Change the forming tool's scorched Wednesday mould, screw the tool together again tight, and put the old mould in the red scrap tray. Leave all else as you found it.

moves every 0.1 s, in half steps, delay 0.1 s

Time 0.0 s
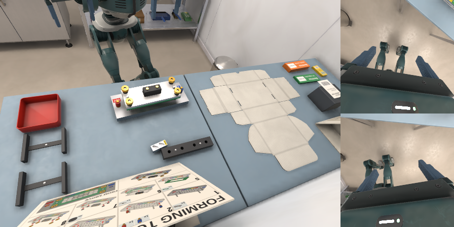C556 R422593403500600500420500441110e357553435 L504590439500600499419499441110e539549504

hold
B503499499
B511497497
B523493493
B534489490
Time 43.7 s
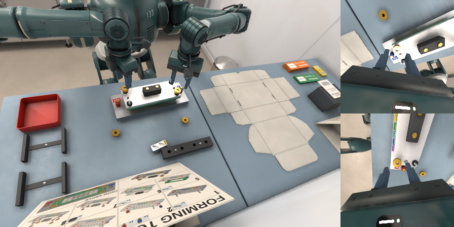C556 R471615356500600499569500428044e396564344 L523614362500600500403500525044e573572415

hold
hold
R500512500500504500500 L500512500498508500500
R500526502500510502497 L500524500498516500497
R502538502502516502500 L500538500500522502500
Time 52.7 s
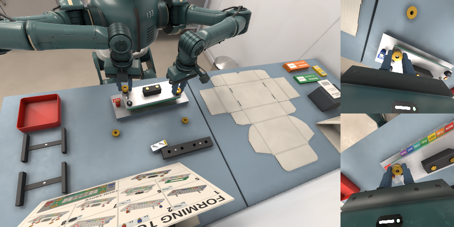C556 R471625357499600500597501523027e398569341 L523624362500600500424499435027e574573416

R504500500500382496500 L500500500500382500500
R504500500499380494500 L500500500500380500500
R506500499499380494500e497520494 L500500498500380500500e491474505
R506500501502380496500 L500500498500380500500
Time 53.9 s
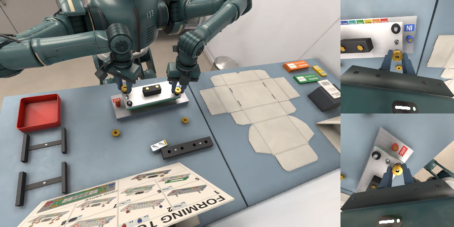C556 R471625356499600500403499524027e400582336 L523624362499600501597500523027e568557420

R503500506502380496500e502516496 L500500498500380498500e473466507
R503500506502380496500 L500500498500380498500
R503500506502380496500 L500500498500380498500
R501500506502382496500e502516498 L500500500500382498500
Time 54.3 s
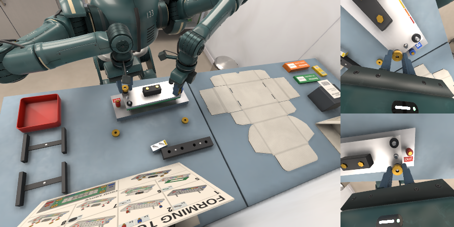C556 R472625357499600499420499440027e402585335 L523624362499600500543500590027e563550422

R501500506502394496500 L500500500500396498500
R500500504502414498500 L500500500500414498500
R500500504502448500500 L500500500500450498500
L500500500500482500500
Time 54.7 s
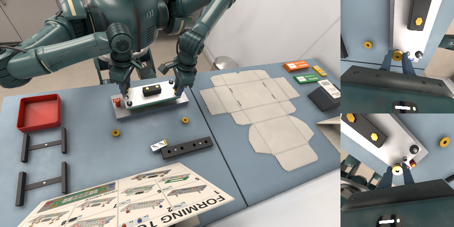C556 R472625357500600499484499401027e402589335 L523624361499600500469500595027e557544424

hold
L500500500500500500500
R498500504502502500510 L500500500500502500510
R498500504502506500500 L500500500500506500500
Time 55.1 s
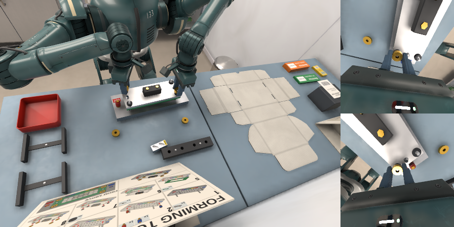C556 R472625357500600499493499400027e403589335 L523624361499600500461500592027e556544424

R500500502502516500500 L500500500500514500500
R500500500502546500500 L500500500500546500500
R500500500502580502500 L500500500500580500500
R500500500502602502500e493480505 L500500500500602500500e525524491
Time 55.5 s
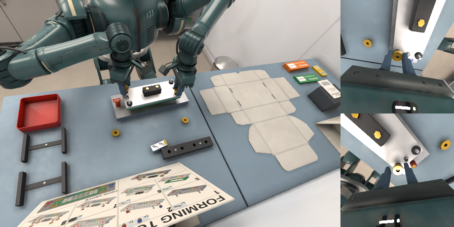C556 R472625357500600500477500403037e402589335 L523624361500600500477500597027e558545423

R500500500500614502500 L500500500502614500500
R500500500500618502500 L500500500502620500500
R500500500502618502500 L500502500500618502500
R500500500502620500500e491480505 L500502500500618502500e521530494
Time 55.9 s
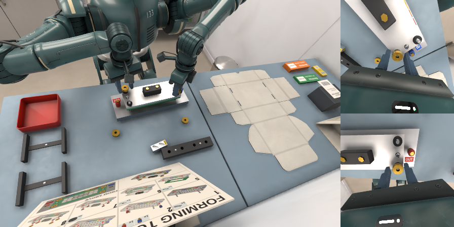C556 R472625357500600500413500450037e401585335 L523624361500600501555499584037e563551421

R500500500500620500500 L500500500500620500500
R500500500500620502500 L500498500500620500500
R500500500502620502500 L500500500500620500500
R500500500502618502500e495478507 L500502500500618500500e513526494
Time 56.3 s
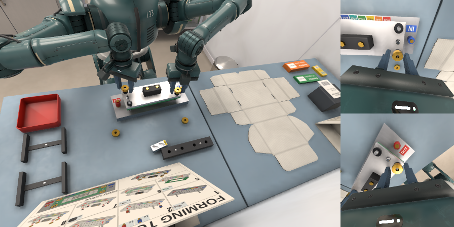C556 R472625357500600500407500536037e400581336 L523624361500600500600500510037e568558420

R500500500502620502500 L500500500500620500500
R500500500502620502500 L500500500502620500500
R500500500502620502500 L502500500502618500500e509524493
R500500500500620502500 L502500500500620502500
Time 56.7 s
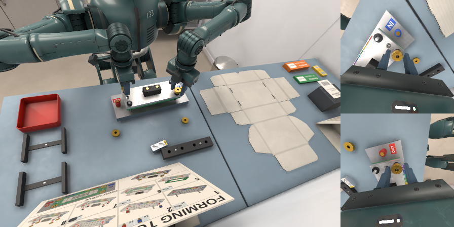C556 R472625357500600500469500595037e399577338 L523624361501600500571499429037e571564418

R500498500500618502500e495474509 L500500500500620502500
R500500500502618502500 L500502500502618500500
R500500498502620502500 L500500500500620500500e505520493
R500500500500620502500 L500500500500620500500
